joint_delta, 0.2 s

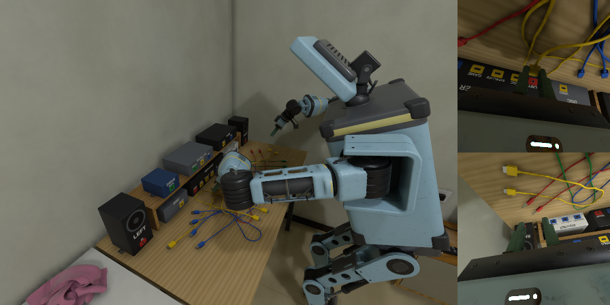R joints 67 82 -48 123 62 -66 42, 482 -412 165, 49 -1 -87, -1 100 -1, 33. L joints 103 25 -100 92 46 -70 84, 603 114 58, 51 6 -86, -10 100 1, 19. Torso joints 420. Base. Camera 166 805 706, 41 -78 -48, -89 -46 -1

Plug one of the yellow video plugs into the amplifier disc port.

R500500500501500500500500 L491457500418515558430481
